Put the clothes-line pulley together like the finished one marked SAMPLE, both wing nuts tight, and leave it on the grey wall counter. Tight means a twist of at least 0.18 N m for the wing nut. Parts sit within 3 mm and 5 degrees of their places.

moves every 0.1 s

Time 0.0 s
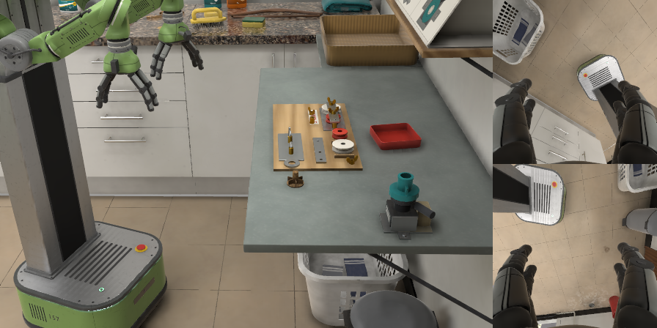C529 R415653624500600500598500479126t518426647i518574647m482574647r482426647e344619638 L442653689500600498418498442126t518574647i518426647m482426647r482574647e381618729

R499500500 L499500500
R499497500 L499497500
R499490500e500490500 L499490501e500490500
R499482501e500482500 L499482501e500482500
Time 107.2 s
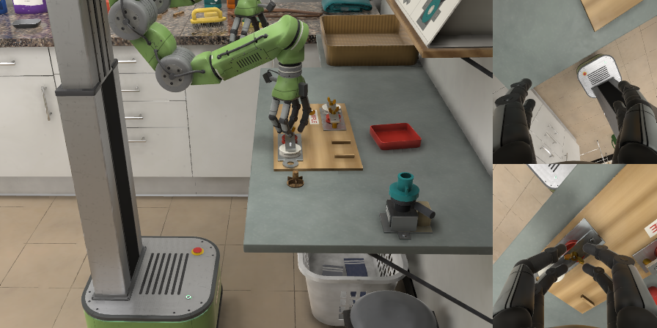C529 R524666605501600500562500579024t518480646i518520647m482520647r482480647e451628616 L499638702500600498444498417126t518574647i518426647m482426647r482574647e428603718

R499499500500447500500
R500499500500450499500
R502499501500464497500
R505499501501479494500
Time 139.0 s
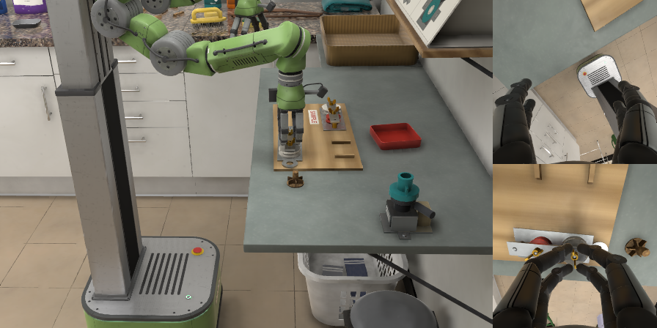C529 R523666588500600500501500400004t519491647i518511647m482509647r482490647e451615611 L499638702500600498444498417126t518574647i518426647m482426647r482574647e428603718

R499500500500544500500t500499499i500495500r500505500
R499500500500553500500i500494500m500501499r500505500
R499499501500557500500t500504499i500497499m500494498r500503499
R499500501499559500500t500508497i500494496m500488495r500506496
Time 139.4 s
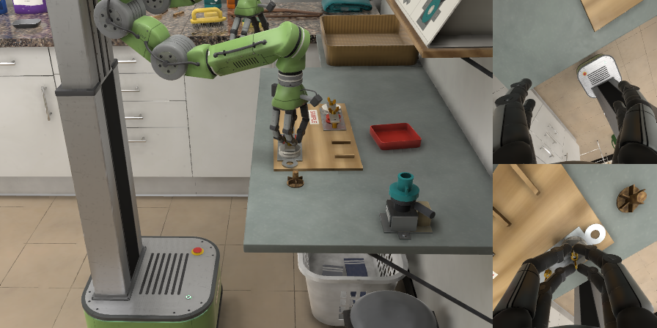C529 R523666589500600500428500430000t519489647i518505646m482510647r482494647e451618611 L499638702500600498444498417126t518574647i518426647m482426647r482574647e428603718

R499500500500559500500t500508497i500495496m500488496r500506496
R499499500500559500500
R500499500500559500500m500491497r500507497
R500499500500559500500
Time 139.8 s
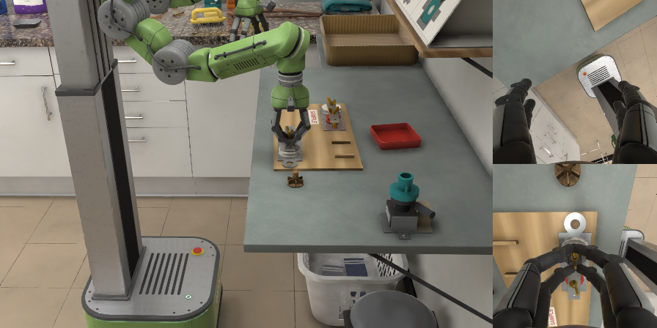C529 R523666589500600500401500513000t519491646i518506645m482508647r482494646e452621611 L499638702500600498444498417126t518574647i518426647m482426647r482574647e428603718

R499499500500559500500i500494497m500491496
R499499500500559500500
R499499500500559500500
R499499500500559500500
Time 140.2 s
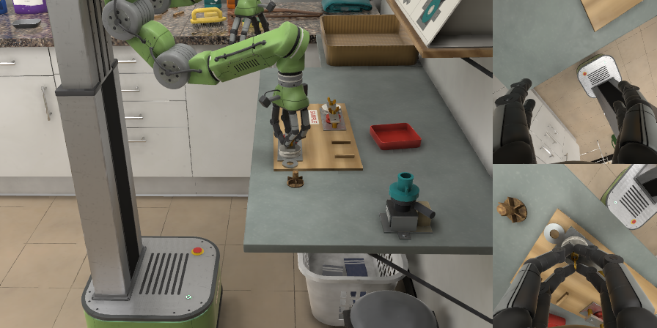C529 R523666589500600500448500585000t519491646i518506645m482508647r482494646e452624611 L499638702500600498444498417126t518574647i518426647m482426647r482574647e428603718

R499499500500559500500
R499499500500559500500
R499499500500559500500
R499499500500559500500
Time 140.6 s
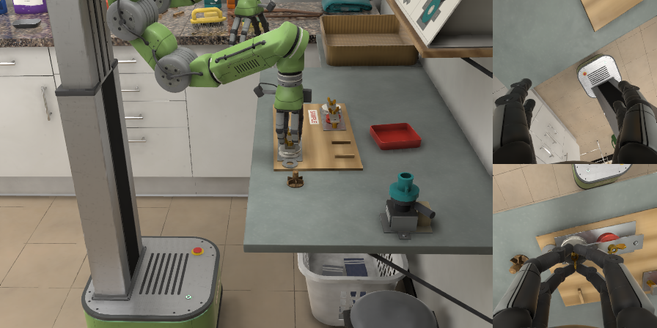C529 R523666589500600500534500594000t519491646i518506645m482508647r482494646e453626611 L499638702500600498444498417126t518574647i518426647m482426647r482574647e428603718

R499499500501559500500
R499499500501559500500
R499499500500559500500
R499499500500559500500
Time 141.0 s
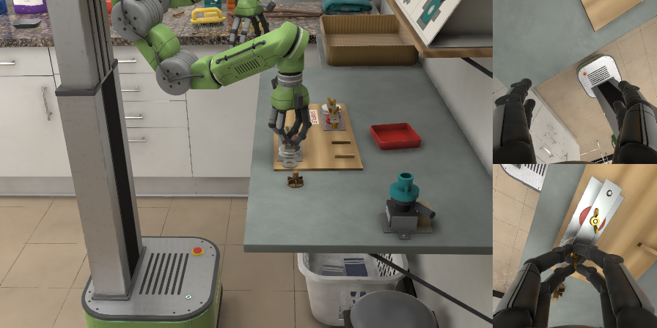C529 R523666588500600500595500532000t519491646i518506645m482508647r482494646e453628610 L499638702500600498444498417126t518574647i518426647m482426647r482574647e428603718

R499499500500559500500
R499499500501559500500
R499499501501559500500
R499499501500559500500
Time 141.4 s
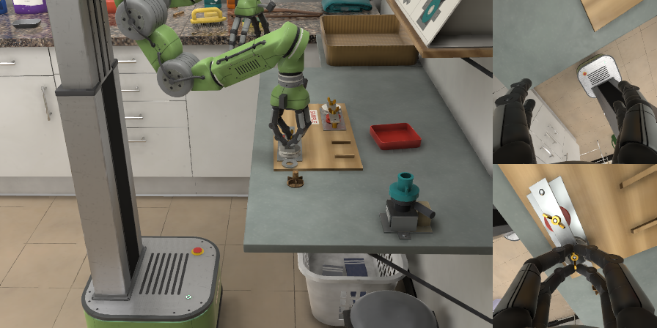C529 R523666588500600500584500446000t519491646i518506645m482508647r482494646e454629610 L499638702500600498444498417126t518574647i518426647m482426647r482574647e428603718

R499499501500556500500
R499499501500539500500
R499499501500522500500
R499499501500514500500
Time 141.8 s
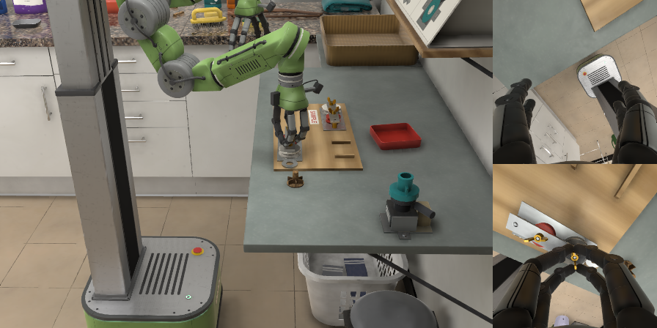C529 R523666588500600500545500411000t519491646i518506645m482508647r482494646e454629610 L499638702500600498444498417126t518574647i518426647m482426647r482574647e428603718

R499499501500512500500
R499499501500512499500
R499499501500512499500i500495498m500490496
R499499501500512500500
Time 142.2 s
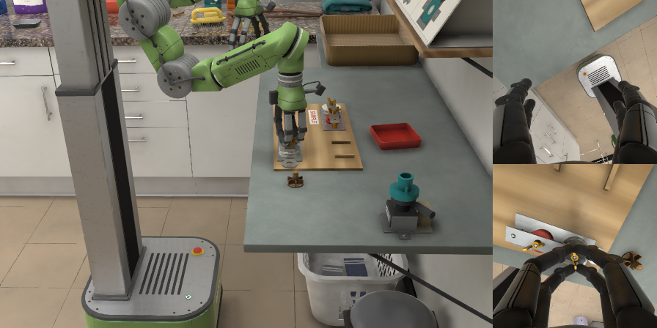C529 R523666588500600500528500404000t519491646i518506645m482508647r482494646e454630610 L499638702500600498444498417126t518574647i518426647m482426647r482574647e428603718

R499499501500512500500
R499499501500512500500
R498498501500509500500
R498498501500505500500
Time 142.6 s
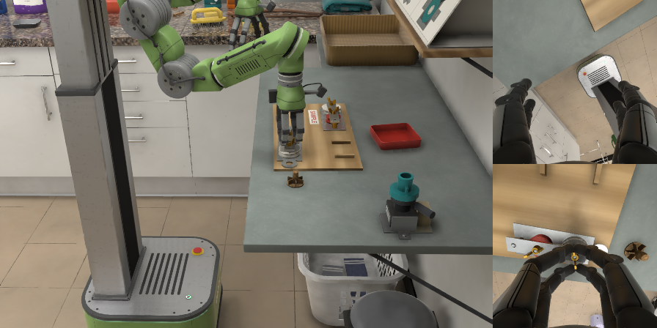C529 R523666589500600500513500401000t519492646i518506645m482508647r482494646e454630610 L499638702500600498444498417126t518574647i518426647m482426647r482574647e428603718

hold
hold
hold
hold
R500499500500498500500t499503499i500496499m500492497r500506498
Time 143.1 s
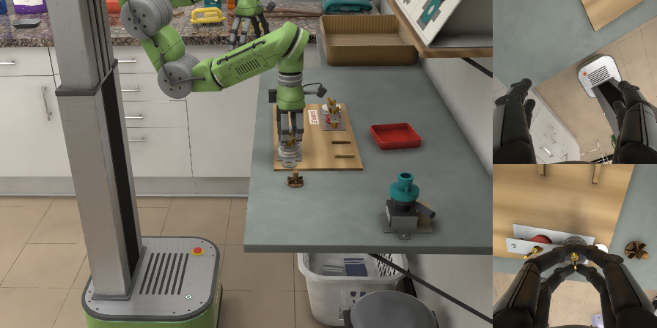C529 R523666589500600500513500401000t519492646i518506645m482508647r482493646e454630610 L499638702500600498444498417126t518574647i518426647m482426647r482574647e428603718

R500499500500496500500t500501500i500499500m500497499r500502499
R499499500500495500500t500499500i500501500m500501500r500499500
R499500500500494500500t500499500m500502500
R499500500500491500500t500498500i500502500m500503500r500499500
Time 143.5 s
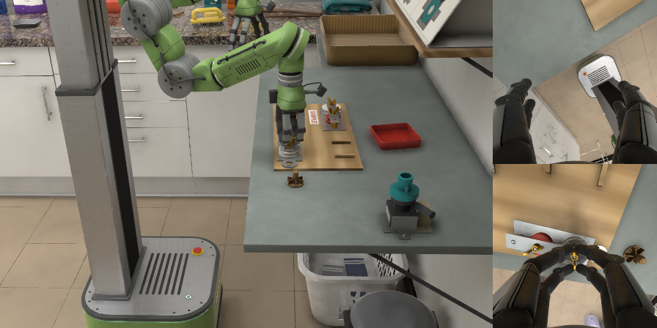C529 R523666588500600500522500402002t519490646i518508646m482509647r482491647e455630610 L499638702500600498444498417126t518574647i518426647m482426647r482574647e428603718

R499500500500486500500t500497500i500502500m500503500r500498500
R499500501500474500500t500494500i500507500m500507500r500494500
R499499501500461499500t500493500i500511500m500509500r500490499
R499499500500451499500t500494500i500511500m500507500r500490499
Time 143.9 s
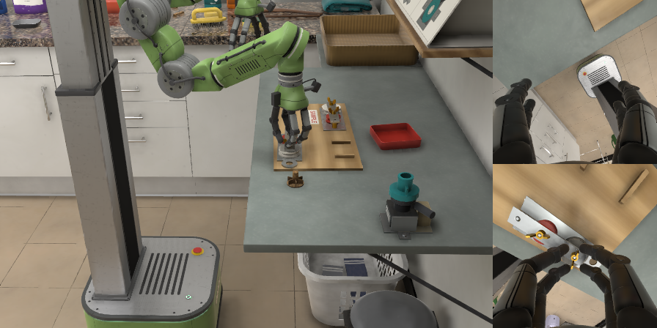C529 R524666589501600500563500423017t519483646i518516646m482517647r482483646e454630610 L499638702500600498444498417126t518574647i518426647m482426647r482574647e428603718

R499499500500444500500i500506500r500494500
R499499500500441500500i500501500r500499500e501501499
R499499500500441500500
R499500500500441500500r500502500
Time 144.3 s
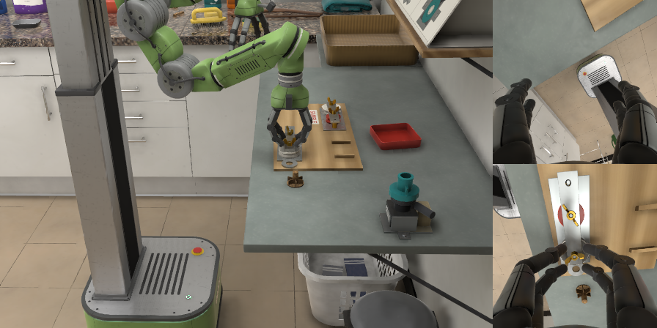C529 R523666588500600500600500500022t519481646i518520646m482519647r482480646e454630610 L499638702500600498444498417126t518574647i518426647m482426647r482574647e428604718

R499499501500441500500
R499499500499441500500
R499499500500441500500
R499499501500441500500
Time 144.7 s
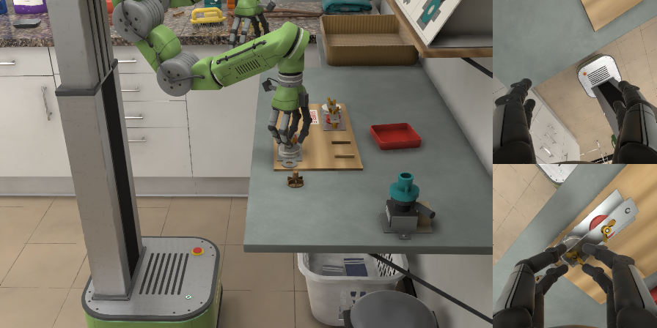C529 R523666588500600500562500579022t519481646i518519646m482519647r482481646e454628610 L499638702500600498444498417126t518574647i518426647m482426647r482574647e428604718

R499499500500441500500
R499500501500441500500
R499499500500441499500
R499499500500442499500
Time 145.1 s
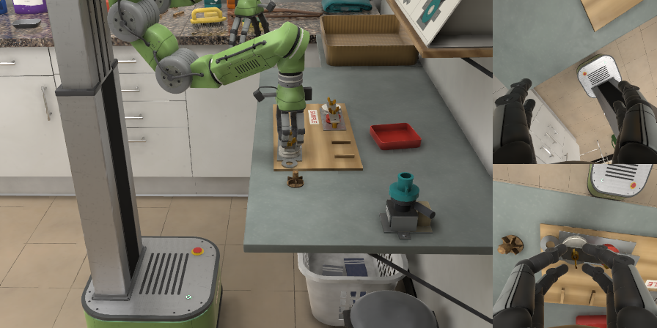C529 R523666588500600501477500597022t519481646i518519646m482519647r482481646e453627610 L499638702500600498444498417126t518574647i518426647m482426647r482574647e428604718

R499499500499442500500
R499499501499441500500
R499500501500441500500
R499500500500441500500
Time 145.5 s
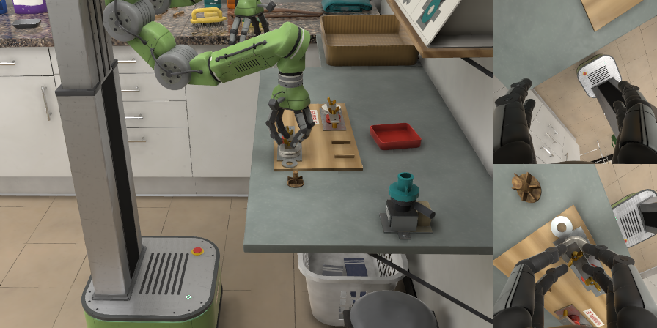C529 R523666589500600500410500543022t519481646i518519646m482519647r482481646e453624611 L499638702500600498444498417126t518574647i518426647m482426647r482574647e428604718

R499499500500441500500
R499499501500441500500
R499499500500441499500
R499499500500441499500
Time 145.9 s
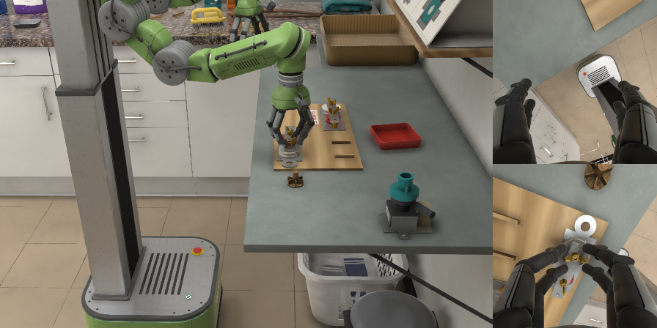C529 R523666588500600500410500456022t519481646i518519646m482519647r482481646e452621611 L499638702500600498444498417126t518574647i518426647m482426647r482574647e428604718

R498499500500442500500
R499499501500441500500
R499500500500441500500
R499499500500441500500
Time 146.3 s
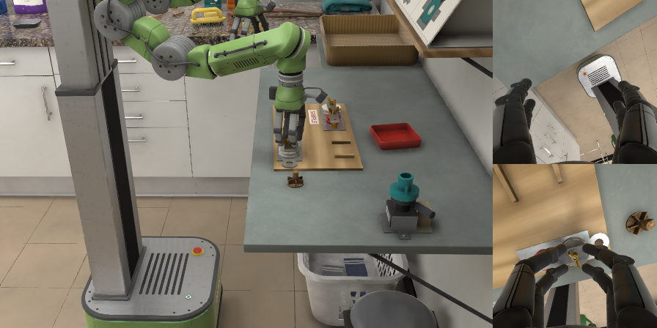C529 R523666588499600500478500402022t519481646i518519646m482519647r482481646e451618611 L499638702500600498444498417126t518574647i518426647m482426647r482574647e428604718

R499499500500446499500
R499499501500466499500
Re502504499
R499499500500498500500
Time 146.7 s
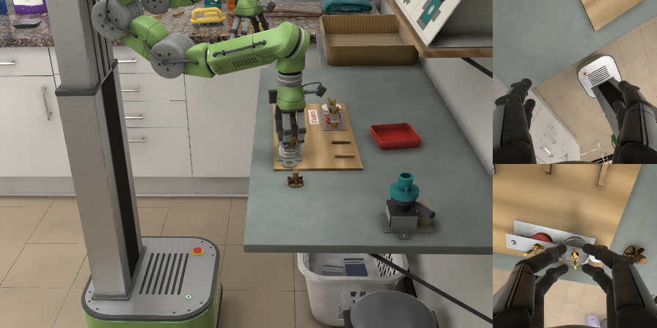C529 R523666589500600500520500402022t519481646i518519646m482519647r482481646e451617611 L499638702500600498444498417126t518574647i518426647m482426647r482574647e428604718

R500499500500500500500
hold
Rt500502500i500498500m500497499r500502500
R498499500500502500500t500504500i500496500m500494499r500504500
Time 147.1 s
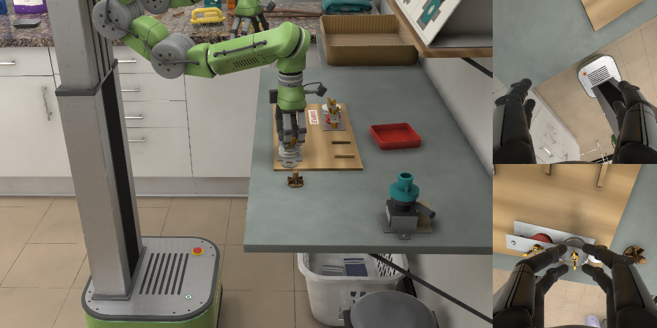C529 R524666589500600500519500402020t519482646i518518646m482518646r482482646e451617611 L499638702500600498444498417126t518574647i518426647m482426647r482574647e428604718

R498499500500504500500t500504500m500495500r500504500
R499499500500504500500t500504500i500496500m500496500r500504500
R499499500500504500500t500504500i500496500m500496500r500504500
R499500501500506500500t500504500i500496500m500495500r500504500
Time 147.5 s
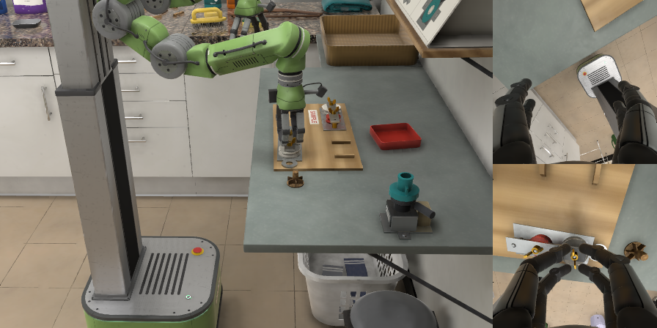C529 R523666588500600500512500401010t519488646i518514646m482512646r482487646e451617611 L499638702500600498444498417126t518574647i518426647m482426647r482574647e428604718

R499500501500511500500t500504500i500496500r500504500
R499499500500525500500t500504500i500496500m500496500r500504500
R499499500500540500500t500499500i500496500m500501500r500504500
R499499500500551500500t500499500i500496501r500504501
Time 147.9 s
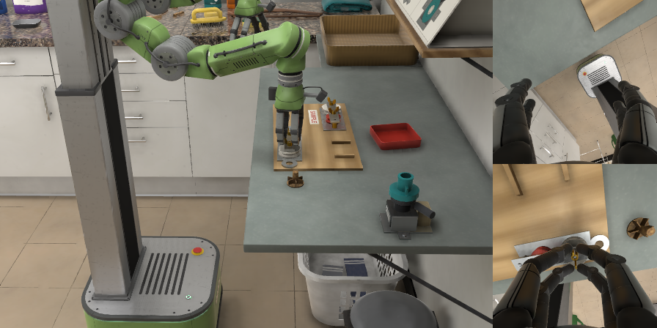C529 R523666589500600500467500406005t519489647i518509646m482511647r482491646e451618611 L499638702500600498444498417126t518574647i518426647m482426647r482574647e428604718

R499499500500556500500i500496500m500500499r500505500
R499500500500558500500t500501500r500502500
R499500500500559500500t500505498i500496497m500492497r500504497
R499500501500559500500t500508497i500494496m500489496r500506496
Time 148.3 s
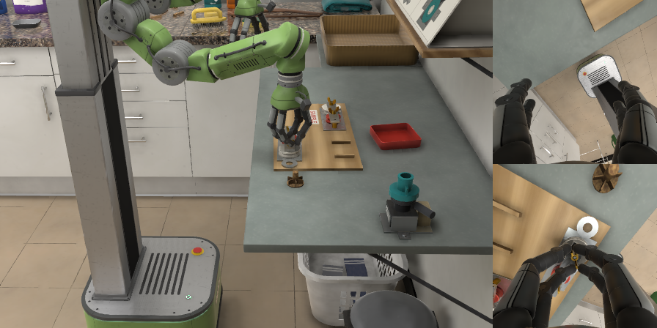C529 R523666588500600500406500466000t519489647i518505645m482511646r482495646e452621611 L499638702500600498444498417126t518574647i518426647m482426647r482574647e428604718

R499499501500559500500
R499499500500559500500r500506498
R500499500500559500500i500496498
R500499501500559500500i500495498
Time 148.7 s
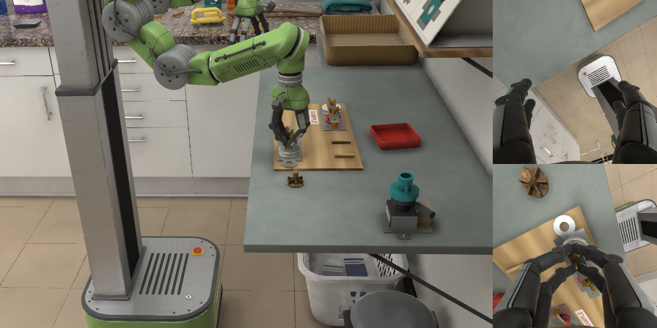C529 R523666588500600500415500552000t519491646i518504645m482510646r482496646e452624611 L499638702500600498444498417126t518574647i518426647m482426647r482574647e428604718

R499499501500559500500r500506497
R499499500500559500500
R499499500500559500500
R499499500500559500500
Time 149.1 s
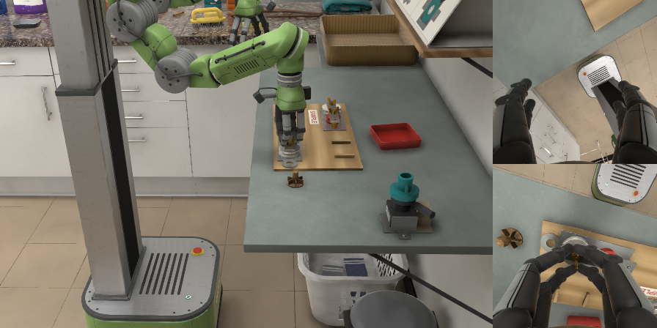C529 R523666589500600500488500599000t519491646i518504645m482510646r482496645e453627611 L499638702500600498444498417126t518574647i518426647m482426647r482574647e428604718

R500499500500559500500
R500499500500559500500
R499499500501559500500
R499499500501559500500
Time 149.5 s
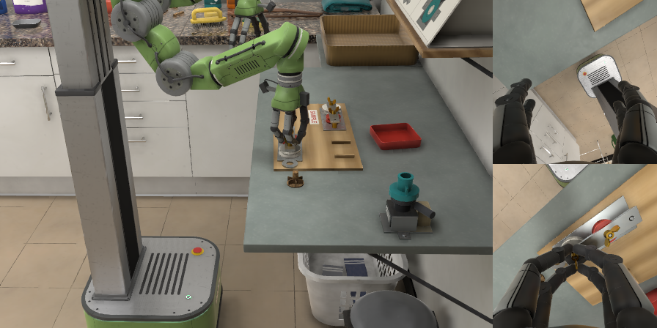C529 R523666589500600500570499572000t519491646i518504645m482510646r482496645e453628610 L499638702500600498444498417126t518574647i518426647m482426647r482574647e428604718

R499499500500559500500
R499499500500559500500
R499499500500559500500
R499499500500559500500
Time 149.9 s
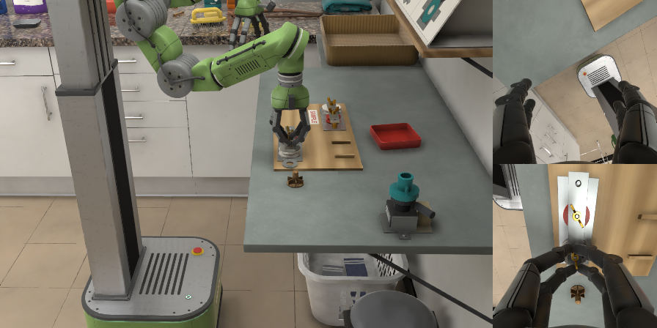C529 R523666589500600500599500490000t519491646i518504645m482510646r482496645e454630610 L499638702500600498444498417126t518574647i518426647m482426647r482574647e428604718

R499499500500559500500
R499499500500559500500
R499499500500558500500
R499499500500554499500
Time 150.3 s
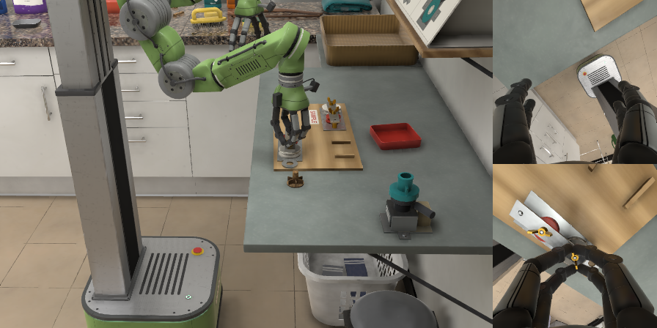C529 R524666588500600500555500417000t519490646i518504645m482510646r482496645e455630610 L499638702500600498444498417126t518574647i518426647m482426647r482574647e428604718

R498499500500549499500
R498499500500537500500
R499499500500518500500
R499499501
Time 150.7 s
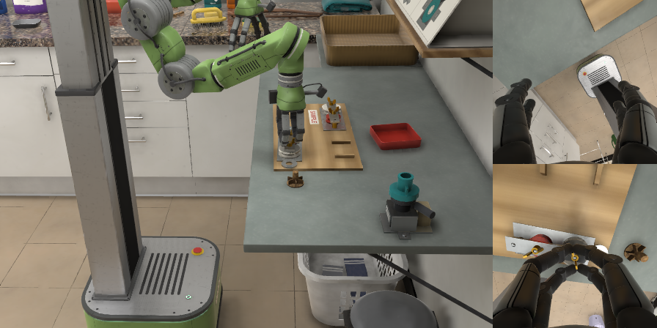C529 R523666588500600500515500401000t519491646i518504645m482510646r482496645e454631610 L499638702500600498444498417126t518574647i518426647m482426647r482574647e428604718

hold
hold
hold
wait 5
R499499500500498500500t499502499i500497499m500495499r500503499
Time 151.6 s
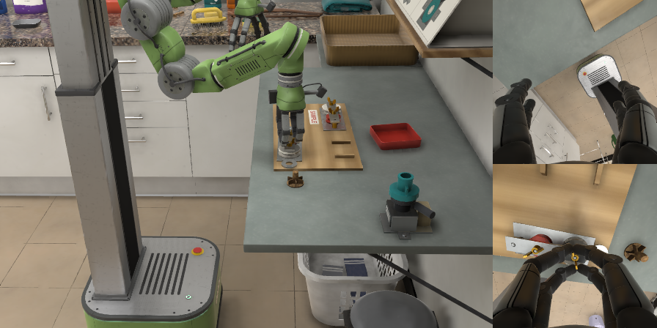C529 R523666588500600500516500401000t519491646i518504645m482510646r482496645e454631610 L499638702500600498444498417126t518574647i518426647m482426647r482574647e428604718

R499499500500496500500t500501500i500499500m500499500r500501500
R499499501500495500500t500499500i500501500m500501500r500499500
R499500501500494500500t500498500i500502500m500502500r500499500
R499500500500491500500t500497500m500503500r500498500
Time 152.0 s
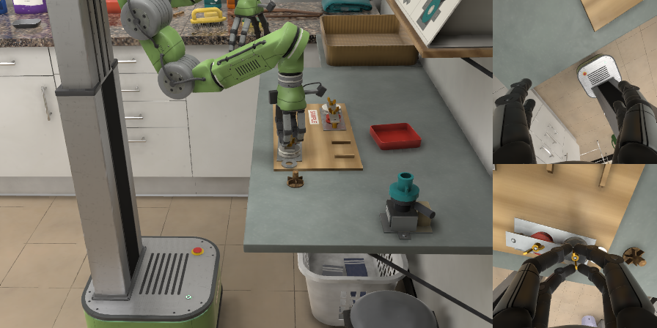C529 R523666589500600500524500403002t519489646i518507645m482512647r482494646e454631610 L499638702500600498444498417126t518574647i518426647m482426647r482574647e428604718

R499499500500487500500t500497500i500502500m500503500r500498500
R499499500500479500500t500493500i500510500m500508500r500489500
R499500501500469500500i500514501m500506500r500486500
R499499500500459500500i500513501r500488500
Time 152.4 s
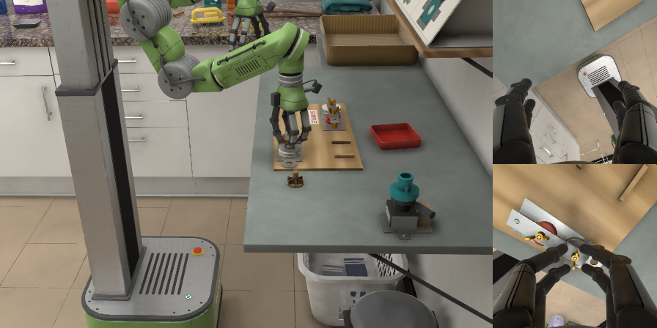C529 R523666589500600500559500419019t519482646i518517646m482519647r482482646e454630610 L499638702500600498444498417126t518574647i518426647m482426647r482574647e428604718

R499499500500451500500t500498500i500505501r500495500
R499499500500447500500r500500501
R499499500500446500500r500501500
R499499501500446500500i500499500r500501500
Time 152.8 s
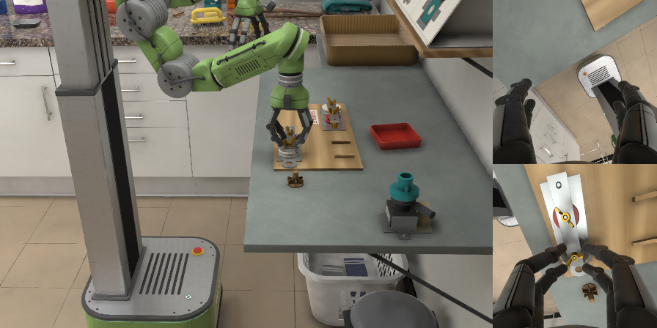C529 R523666588500600500599500486023t519481647i518520647m482519647r482480647e454630610 L499638702500600498444498417126t518574647i518426647m482426647r482574647e428604718

R499499501500446500500
R499500500500446500500
R499499500500446500500
R499499500500447500500
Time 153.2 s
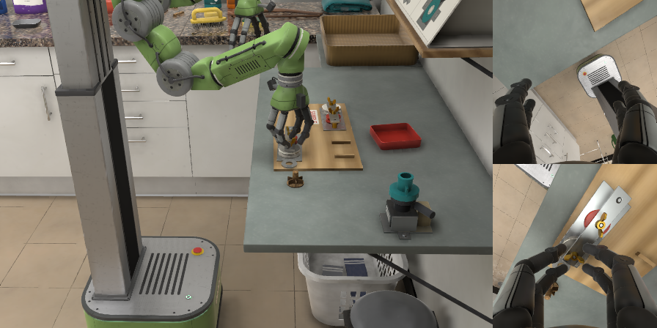C529 R523666588500600500577500563023t519481647i518520647m482519647r482480647e454629610 L499638702500600498444498417126t518574647i518426647m482426647r482574647e428604718

R499499500500447500500
R499500500500446500500
R499499501500449499500
R502499501500463496500
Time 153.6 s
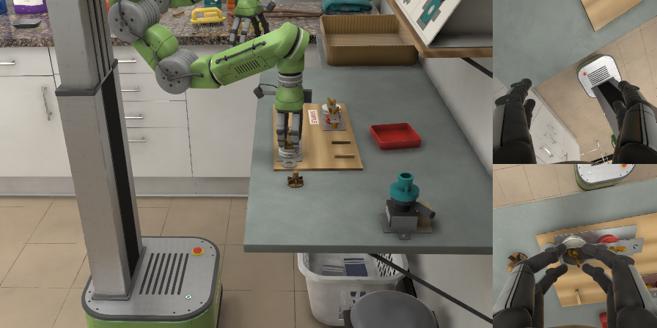C529 R524666589501600500512499599023t519481647i518520647m482519647r482480647e453627610 L499638702500600498444498417126t518574647i518426647m482426647r482574647e428604718

R505499501500479494500
R506499501500488493500
R506499501500492493500
R504499500500495495500
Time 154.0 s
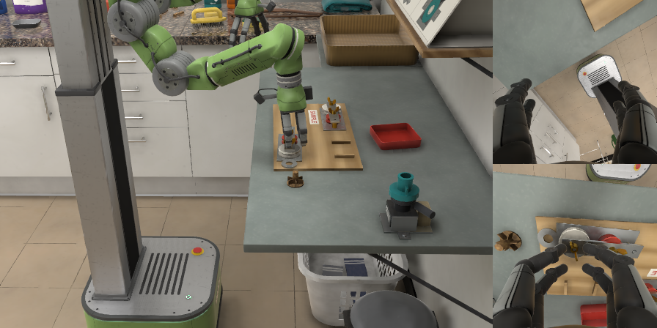C529 R527666589511599501493500600023t519481647i518520647m482519647r482480647e451628611 L499638702500600498444498417126t518574647i518426647m482426647r482574647e428604718

R501500500500497497500
Re502506499
R500499501
hold
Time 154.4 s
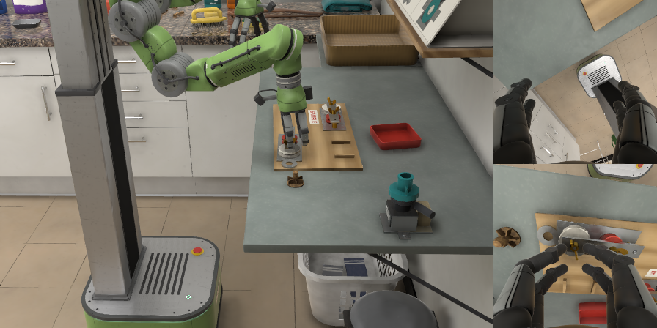C529 R527666589512599501492500600023t519481647i518520647m482519647r482480647e451629611 L499638702500600498444498417126t518574647i518426647m482426647r482574647e428604718

R499499500
hold
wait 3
R499499499500509500500t500505500i500495500m500494500r500505500
R499498498500519500500
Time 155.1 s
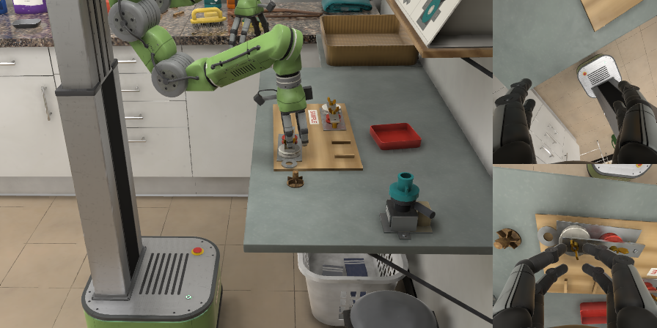C529 R527666588512599501497500600021t519482647i518519647m482518647r482481647e451629611 L499638702500600498444498417126t518574647i518426647m482426647r482574647e428604718

R499498498500522500500t500505500i500495500m500494500r500505500
R499499498500521500500t500505500i500495500m500494500r500505500
R499499498500517500500t500505500i500495500m500494500r500505500
R498499498500516500500t499500500i500495500m500494500r500505500
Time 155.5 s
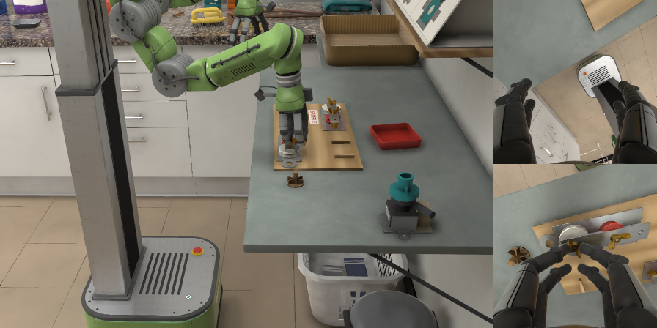C529 R527666587512599497527500596009t519488647i518513647m482511647r482487647e451630611 L499638702500600498444498417126t518574647i518426647m482426647r482574647e428604718

R497500497500527500500i500500499m500494500r500505500
R496500496500540500500r500505500
R495500495500545500500r500505500
R495500496500546500500t501504499i500494499m500495498r500504498
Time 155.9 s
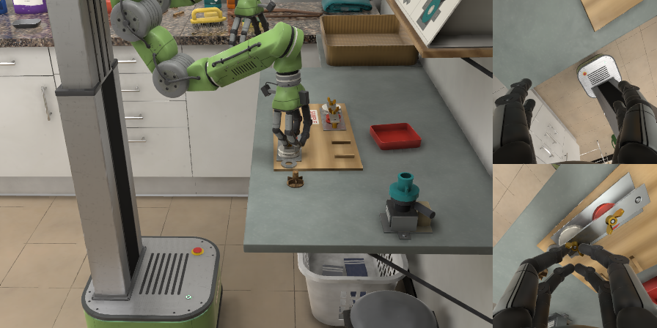C529 R526666585508599491573500569011t518486647i518514646m482506648r482492647e451630611 L499638702500600498444498417126t518574647i518426647m482426647r482574647e428604718

R494500497500547500500t501509496i500486495m500487493r500511494
R493501497500547500500t501514494i500480492m500480489r500517490
R493502498500544500500t500514494i500480491m500480489r500518490
R494502500500540500500
